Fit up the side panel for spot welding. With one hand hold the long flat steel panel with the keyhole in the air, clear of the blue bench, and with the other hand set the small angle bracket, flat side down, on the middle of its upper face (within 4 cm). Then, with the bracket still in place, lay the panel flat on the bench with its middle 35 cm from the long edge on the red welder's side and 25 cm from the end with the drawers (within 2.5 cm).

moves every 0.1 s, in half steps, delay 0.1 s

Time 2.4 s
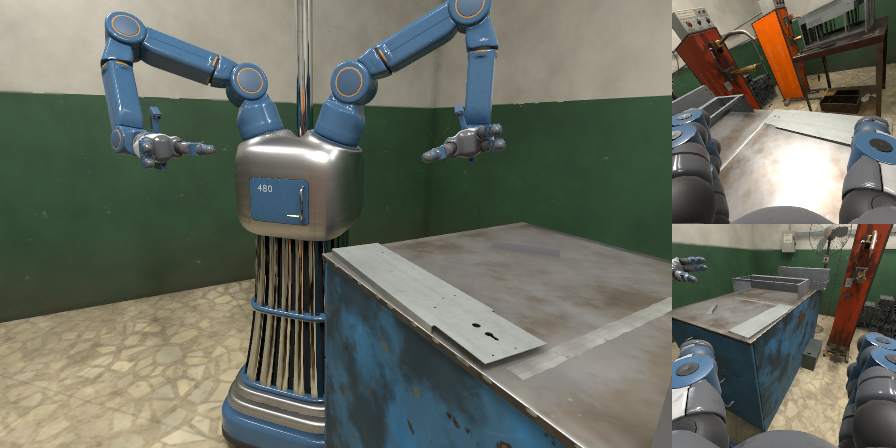C515 R414517451579507439439504421114t500428616i515570617m485570617e357446521 L567512445455507411416531545115t500572616i515429617m485429617e581432499

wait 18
Li500501500m500501500
R504502493498498506500t500505500i500494500m500494500 L504506495506498502500t500495500i500506500m500506500
R508506486495498511500t500511500i500488500m500488500 L509514490512496501500t500488500i500512500m500512500
R514512475491496518500t500511500i500489500m500489500 L515522484520496502500t500488500i500511500m500511500
R516518465489494524500t500510499i500490499m500490499 L521532479527494501500t500489499i500511499m500511499
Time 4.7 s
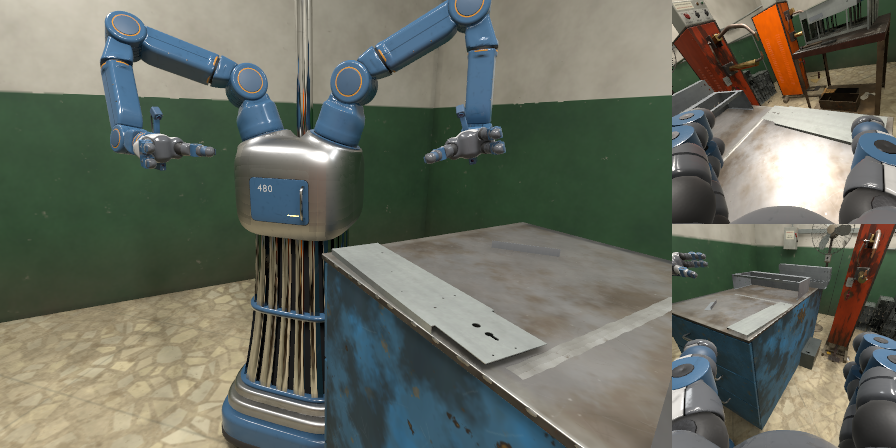C515 R415518449579511440440498420104t500435617i515562618m485562618e358446518 L568514444456512411415527546105t500565617i515438618m485438618e580431498

R523522457485492531500t500510499i500490499m500490499 L527542472534488504500t500490499i500511499m500511499
R529526448481490538500t500511500i500489500m500489500 L534550470542484506500t500489500i500511500m500511500
R537528442479488544500t500511499i500488498m500488498 L538554469546478507500t500488498i500512497m500512497
R542530441478486546500t500512497i500488496m500488496 L539554472546472507500t500488496i500512495m500512495
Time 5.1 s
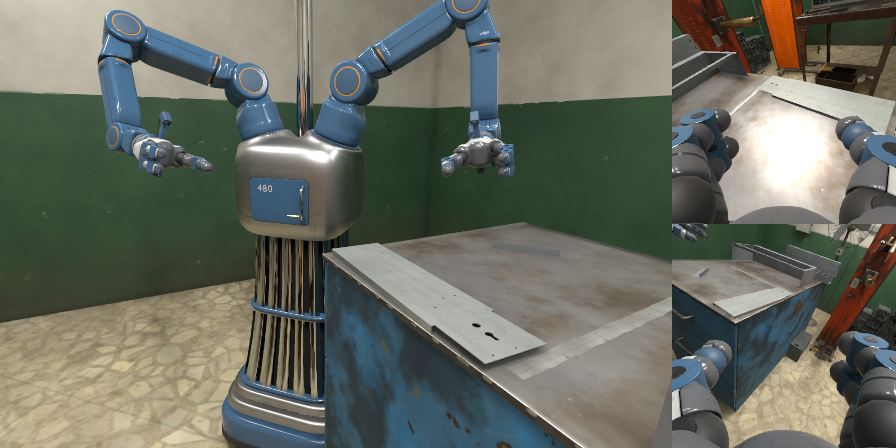C515 R421523439579524444450473418081t500447616i515551617m485551617e362448509 L574524437464536414410511543080t500553616i515450617m485450617e577430493

R545530444478482546500t500512495i500488494m500488494 L540552476545468509500t500488493i500513493m500513493
R548528447478480546500t500513492i500487493m500487493 L541550481543466510500t500487493i500513494m500513494
R552528448479478544500t500512494i500488495m500488495 L540548484541464510500t500488495i500513496m500513496
R555528453479476544500t500511496i500488497m500488497 L539544488538462511500t500488497i500512498m500512498
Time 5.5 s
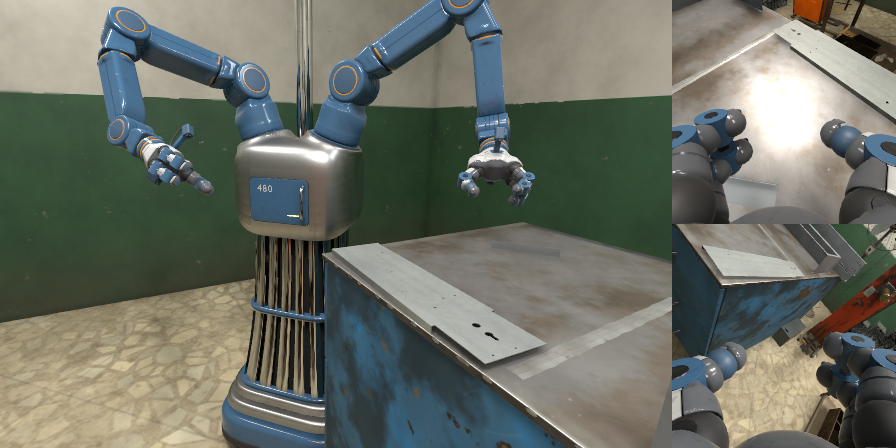C515 R432530426576542450477445419052t500461611i515536611m485536611e371449497 L583536432480561424402493520051t500538610i515465611m485465611e575430488

R556526458479474544500t500511498i500489499m500489499 L538540492537460511500t500489499i500511499m500511499
R559524461482472543500t500511499i500487499m500488499 L537536494535458510500t500488500i500513500m500513500
R564524464482470541500t500512500i500489500m500489500 L535532495535458510500t500494500i500503500m500503500
R567522469483468539500t500503499i500497499m500497499 L532530497535458510500t500495497i500504498m500504498
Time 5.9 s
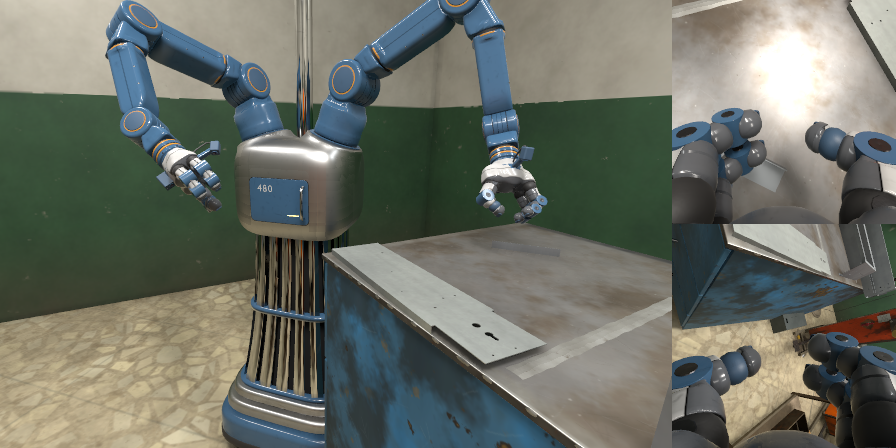C515 R445536416569559458514432428028t500473608i515524610m485524610e386448485 L592545430495580440402483486026t500525608i515477610m485477610e572431483

R563520476486470535500t500501500i500498500m500498500 L530524498531460507500t500496499i500504499m500504499
R561516482489470532500t500504500i500497500m500497500 L527520499529462506500t500497499i500503499m500503499
R562516487489468532500t500505498i500496498m500496498 L525518501529462506500t500494498i500505498m500505498
R563514489489468530500t500502500i500498500m500498500 L525516501528462504500t500498501i500503501m500503501
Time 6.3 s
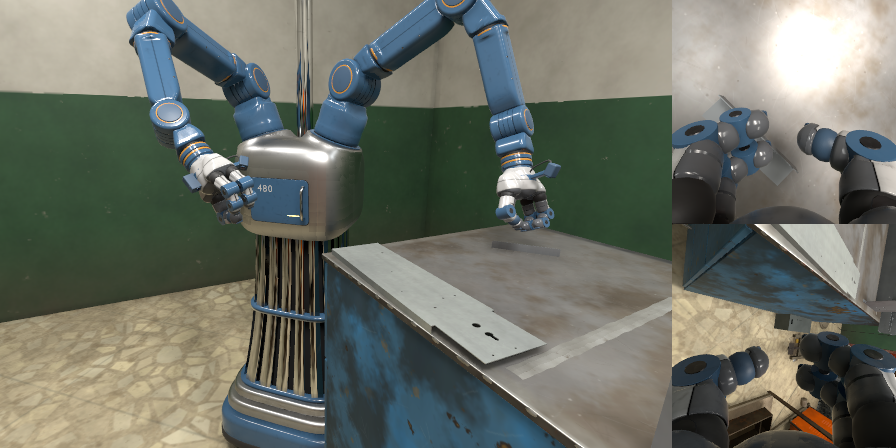C515 R461541411560574468553434446018t500479608i515519609m485520609e406445476 L599551430506593464414486450017t500520607i515481608m485481608e566433473

R567514492489466530500t500502499i500498499m500498499e607490481 L525512501530460503500t500498499i500502499m500502499
R573514498489460530500t500504497i500496498m500496498e618494486 L524508503533458501500t500501502i500499501m500499501
R580512504491458531500t500500501i500500501m500500501e618500494 L522506502534458499500t500497499i500502499m500502499
R583510509491456531500t500502499i500498499m500498499e614506502 L520504502532460497500t500501501i500500501m500500501
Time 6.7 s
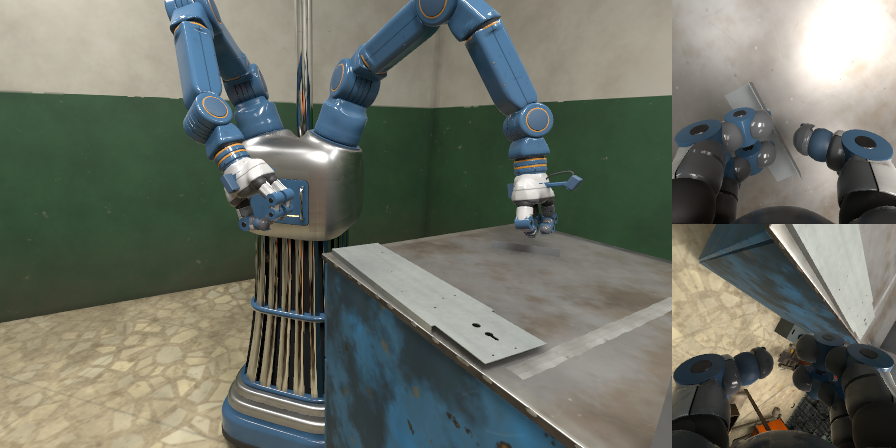C515 R477544410550584478579446471012t500482606i515517608m485517608e431444473 L605553430512599490434500425014t500519607i515482608m485482608e549443455

R583508516494454529500t500498502i500501501m500501501 L516500502530464496500t500499500i500501500m500501500
R586506520494454527500t500500501i500499500m500500501 L512498501526470495500t500501501i500500501m500500501
R584504526495454526500t500502499i500498499m500498499 L508498502520476495500
R579502531498456522500t500500501i500501501m500500501 L506498502514484496500
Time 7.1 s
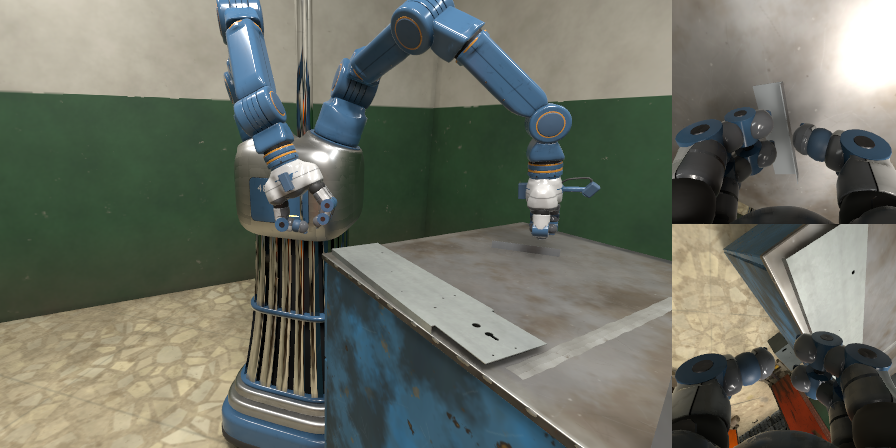C515 R496546414536593490593464505013t500481607i515516608m485517609e454447476 L607553430516598513453519414014t500519607i515483609m485483609e540455446

R570500531501462519500 L504500501509490496500
R557500527500468515500m500501501 L502500501
R546500522499474512500
R532498518500482508500
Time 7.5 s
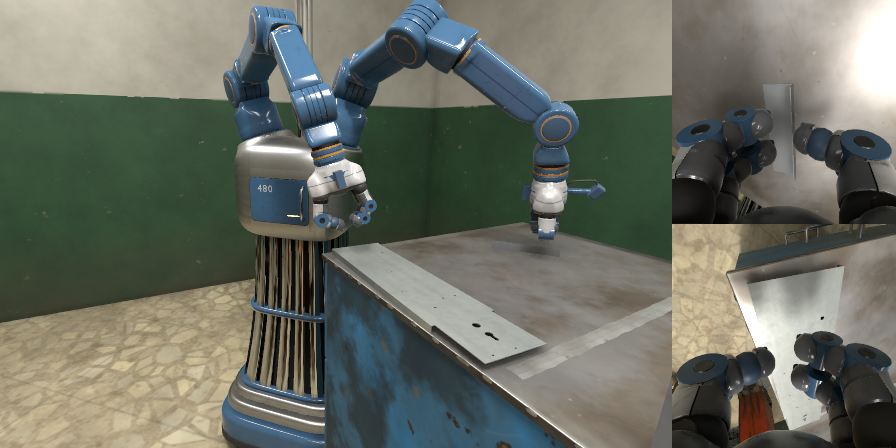C515 R508546419527596497593475528013t500481608i515517609m485517609e466452479 L608553430517597517457523413014t500519608i515483609m485483609e539458445

R519498512501488504500
R507500504
hold
hold
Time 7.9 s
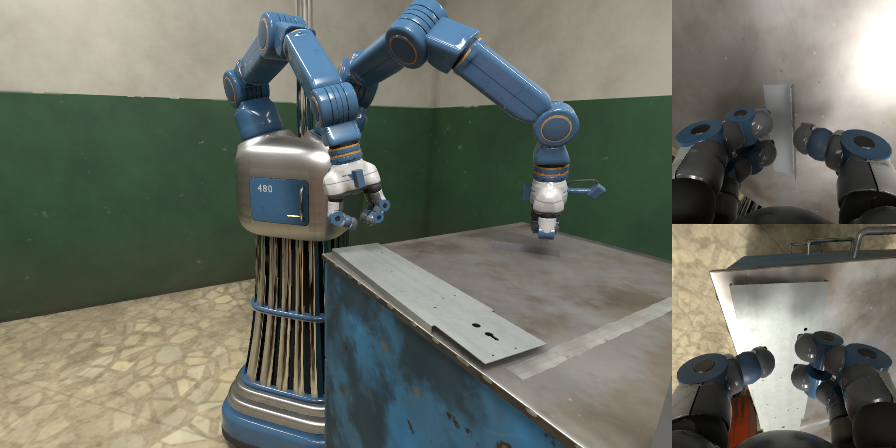C515 R512546421524597500591478535013t500481608i515518609m485517609e468453480 L608553430517597517457523413014t500519608i515483609m485483609e539458445

L497506503
L495514503500498500500
L495522503
L495526503500498500500
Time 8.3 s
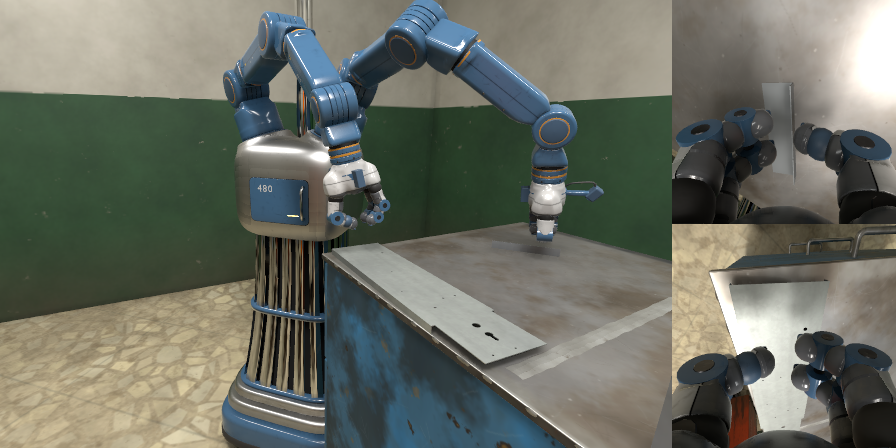C515 R512546421524597500591477534013t500481608i515518609m485517609e468453480 L607556430516597517458523412014t500519608i515483609m485483609e539460445

L497528503
L499526502
L499520502
L500512500
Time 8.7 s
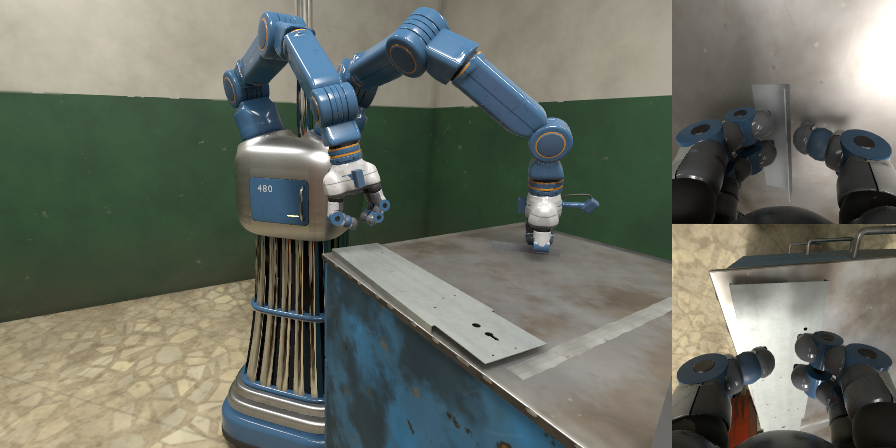C515 R512546421524597500591477534013t500481608i515518609m485517609e468453480 L607562431516597518459523412014t500519608i515483609m485483609e540464445

L500506500
Lt500501501
hold
hold
Lt500497501i500505500m500505500
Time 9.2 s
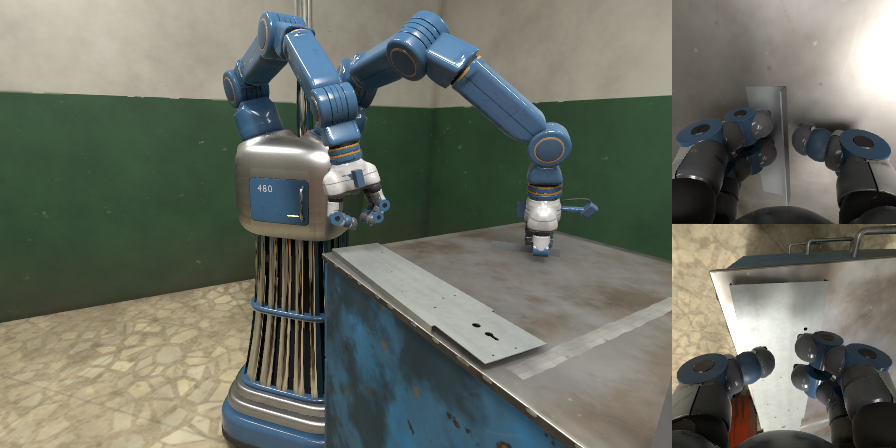C515 R512546421524597500591477534013t500481608i515518609m485517609e468453480 L607562431516597517459523412012t500517607i515483610m485483610e540464445

hold
Lt500497501i500506501m500506501
Lt500496501i500507502m500507502
Lt500496501i500507501m500507501
Lt500496501i500506500
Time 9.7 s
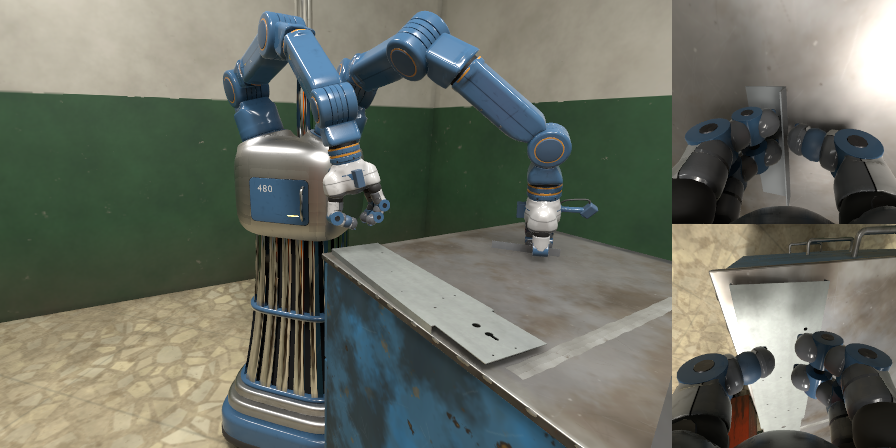C515 R512546421524597500591477534013t500481608i515518609m485517609e468453480 L607562431516597518459523412002t500513607i515489611m485489611e540464445

Lt500499499i500502499m500501499
Lt500495495i500504496m500504496
Lt500492491i500507492m500507493
Lt500491491i500508492m500508493
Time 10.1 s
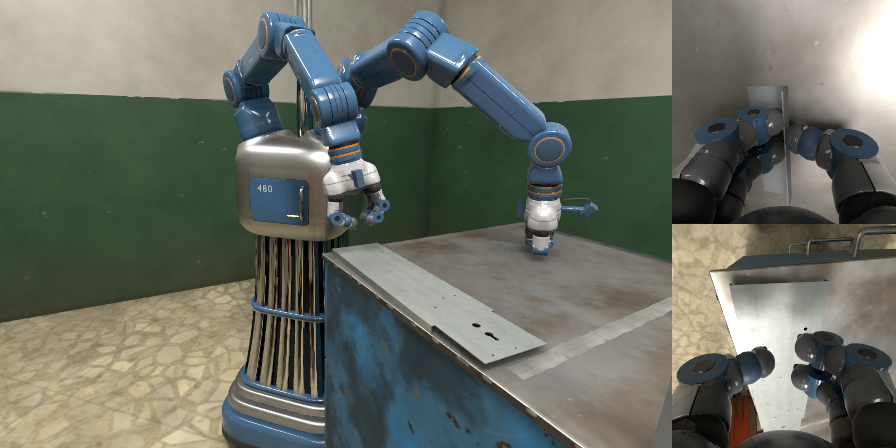C515 R512546421524597500591477534013t500481608i515518609m485517609e468453480 L607562431516597518459523412000t500512607i515492611m485491610e540464445

Li500508494m500508495
Lt500492494
Li500508496m500507497
Li500508495
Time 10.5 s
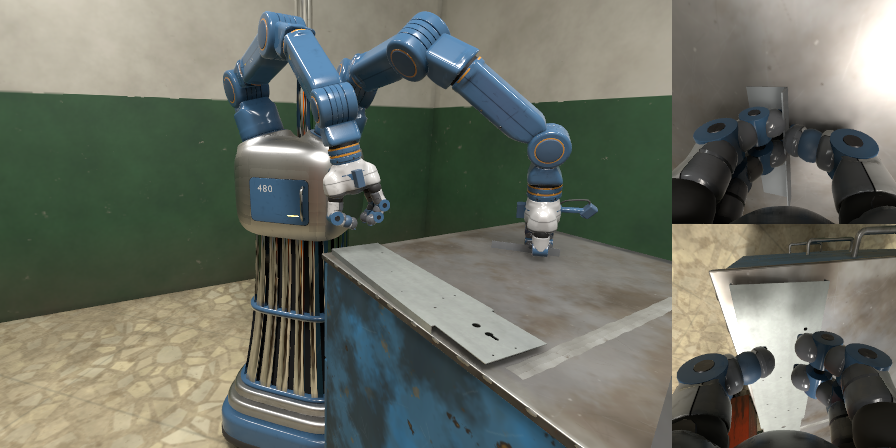C515 R512546421524597500591477534013t500481608i515518609m485517609e468453480 L607562431516597518458523412000t500511606i515492610m485493609e540464445

hold
L500494500
L500482500
L492468500500502500500
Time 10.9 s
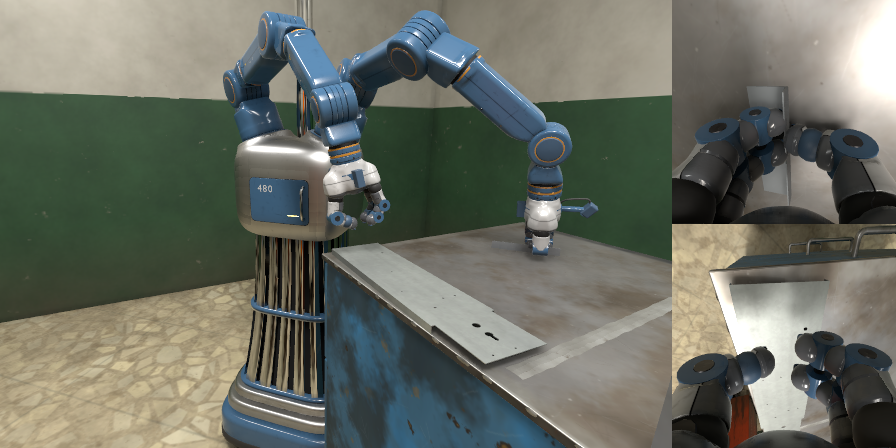C515 R512546421524597500591477534013t500481608i515518609m485517609e468453480 L607561431516597518459523412000t500511607i515493610m485492610e539463445

L480456498500506500500
L458458494500510500500t500491493m500508495
L430470490500518500500
L407482492499524502500e428450498
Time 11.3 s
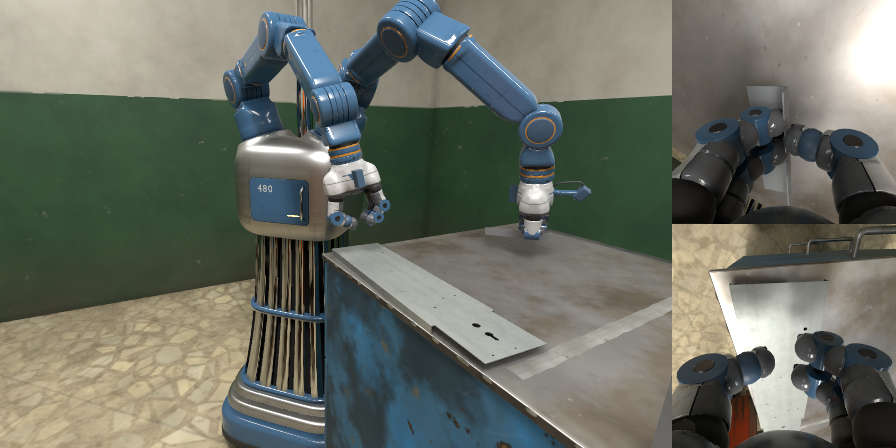C515 R512546421524597500591477534013t500481608i515518609m485517609e468453480 L597553429517597516451522416000t500511607i515493610m485493610e531452445

L393488496499528502500
L389496501500530500500
L388502507500532500500
L394510513502530501500
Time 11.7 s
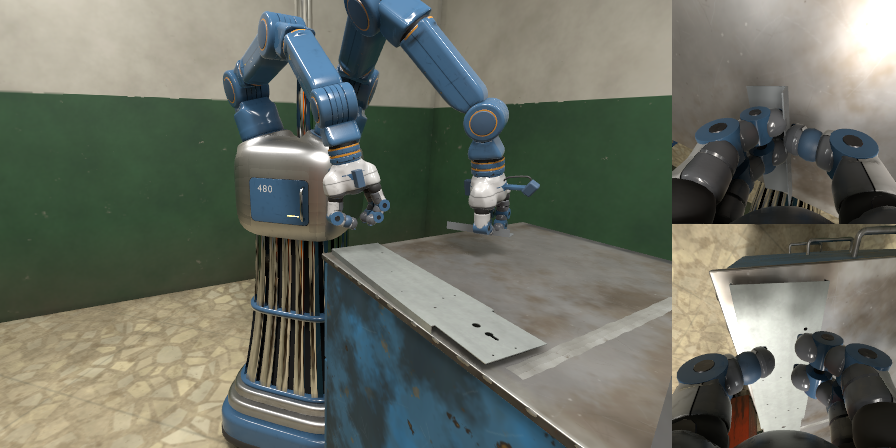C515 R512546421524597500591477534013t500481608i515518609m485517609e468453480 L570552430520597510431522431000t500511607i515493610m485493610e515441446

L408518517502528499500
L431528516500522500500
L460538509500512500500
L484540506
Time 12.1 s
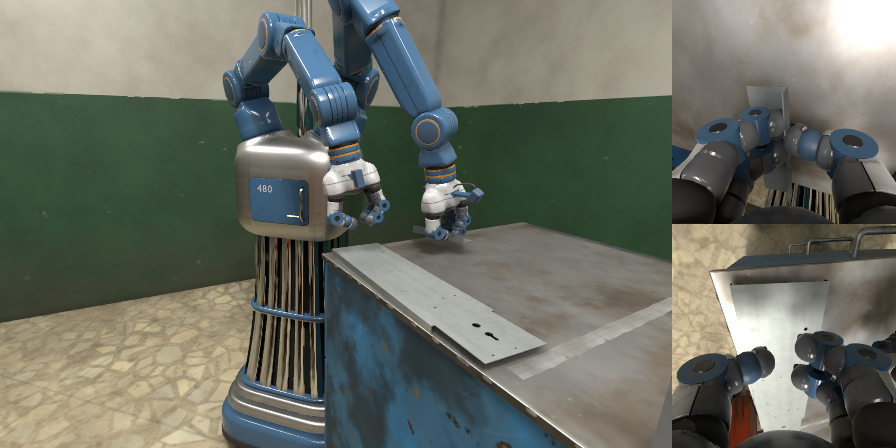C515 R512546421524597500591477534013t500481608i515518609m485517609e468453480 L557559433523597508422523442000t500511607i515493610m485493610e508440447

L493532502
L498518499
hold
hold
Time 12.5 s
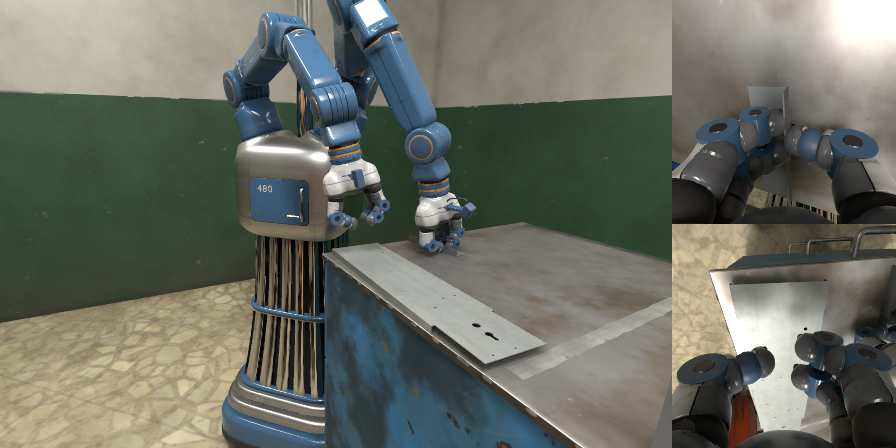C515 R512545421524597500591477534013t500481608i515518609m485517609e468453480 L556562433522597508422523442000t500512607i515493611m485493610e508443446

hold
Lt500495496i500504497m500504497
Lt500501500i500501500m500501500
Li500499500m500498499
Lt500502500i500498499m500497498
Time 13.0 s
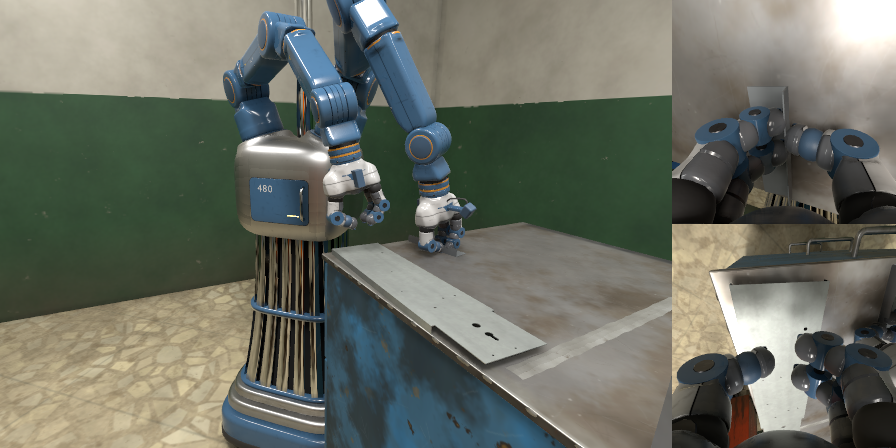C515 R512546421524597500591477534013t500481608i515518609m485517609e468453480 L556562433522597508422523442000t500513607i515492611m485492610e508443446

Lt500502500i500496498m500495500
L501500502500502500500t500503500i500495499m500495500
Lt500507501i500491498m500493499
L502500501500500500500t500508501i500493499m500494499
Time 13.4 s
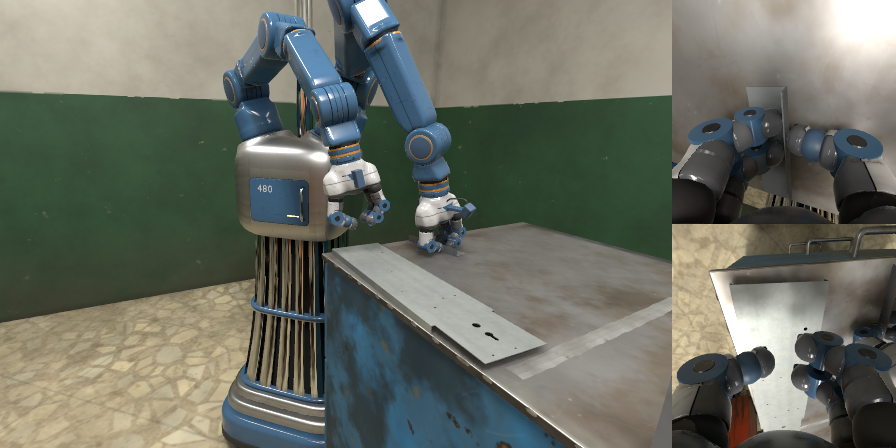C515 R512546421524597500591477534013t500481608i515518609m485517609e468453480 L556562433522597508422523442007t500516606i515486609m485486609e509443446

L500500500t500508501i500495500m500496500
Lt500507502m500497501
L500498500
L500496500
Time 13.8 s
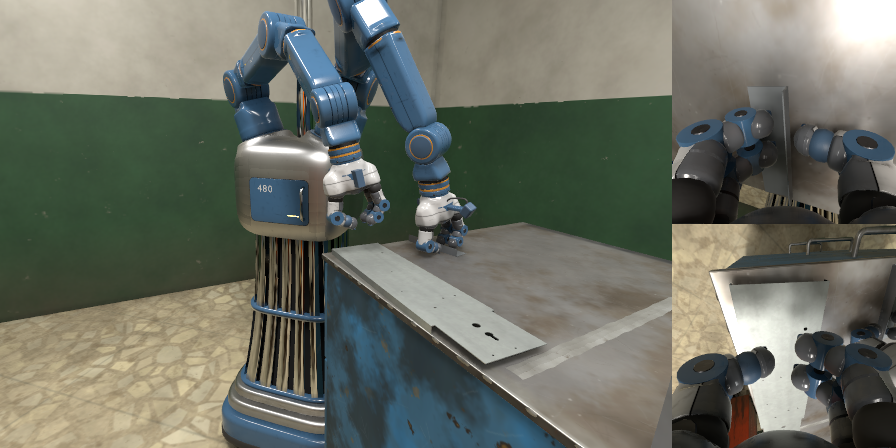C515 R512546421524597500591477534013t500481608i515518609m485517609e468453480 L556562433522597508422523442015t500521607i515483609m485483609e509443446

L500490500t500503503
L500482500
L500474500t500498500
L500468500t500496499
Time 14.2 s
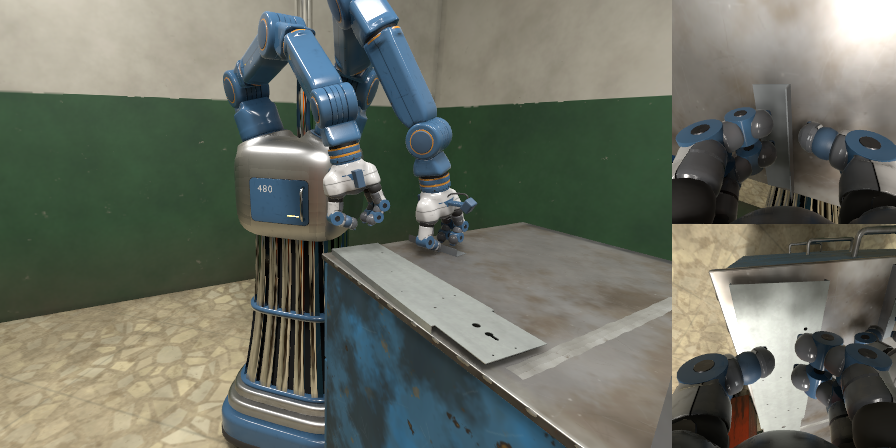C515 R512546421524597500591477534013t500481608i515518609m485517609e468453480 L556558433522597508422523442018t500523609i515483609m485483609e508440447

L499464496496502501500
L498460485489504501500
R507500506500498500500 L499466466481508501500
R517502513500496500500 L498482449472514502500
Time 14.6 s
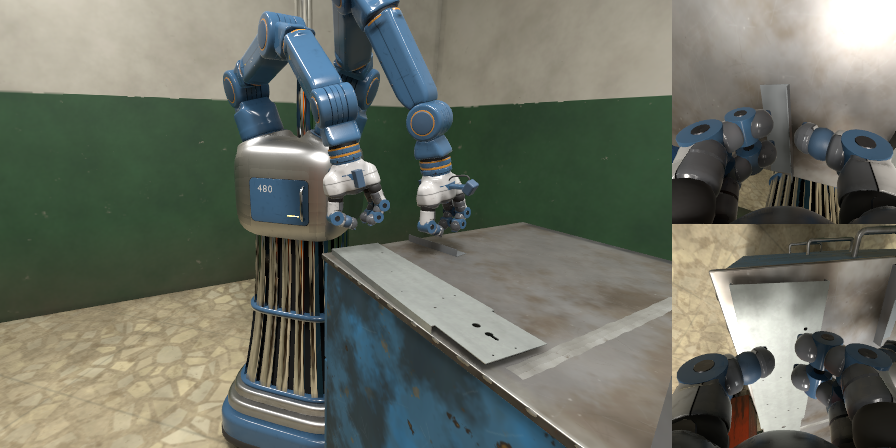C515 R512546421524597500591477535013t500481608i515518609m485517609e468453480 L556550429522598499420517443014t500520608i515483609m485483609e510431451

R531506521500494500500 L498488435472518504500
R547510532500490500500 L499484425477520506500
R558514544500486500500 L496484426487520511500
R566516552500484500500 L495486436494516513500
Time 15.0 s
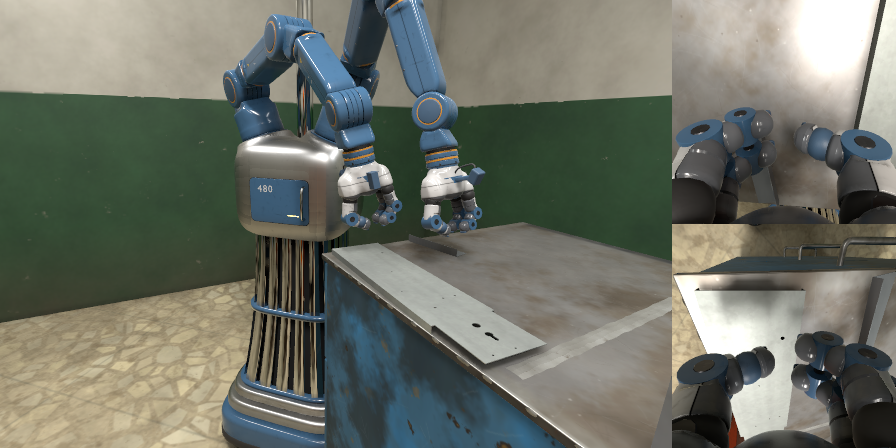C515 R522548428524597502588477542013t500481608i515518609m485517609e474455483 L555548413515597480411504454014t500519608i515483609m485483609e523428454

R571516558500484500500e546512528 L497488451501512511500
R572516562500482500500 L497490466502510507500
R564514560500484500500 L497494480501506504500
R555514553500486500500 L500498492501502502500
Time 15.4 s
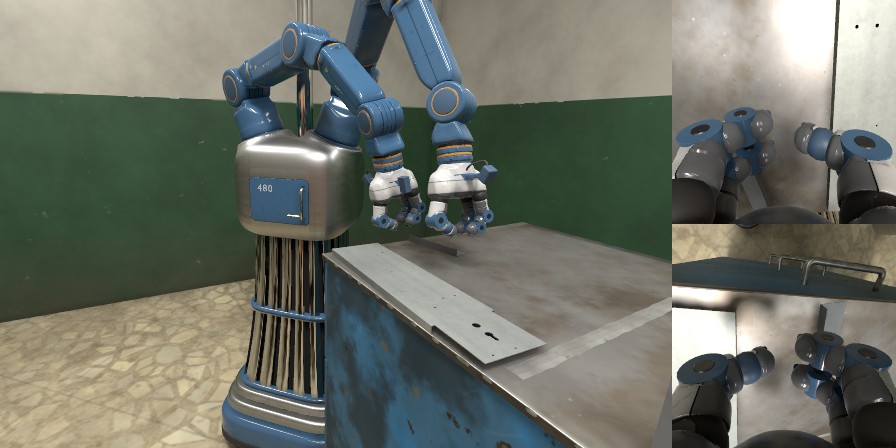C515 R539552443523597505581478554013t500481608i515518609m485517609e483457489 L555546405507598480408499461014t500519608i515483609m485483609e523430453

R544510542500488500500
R530508532500492500500
R517502520501496498500
R506500508
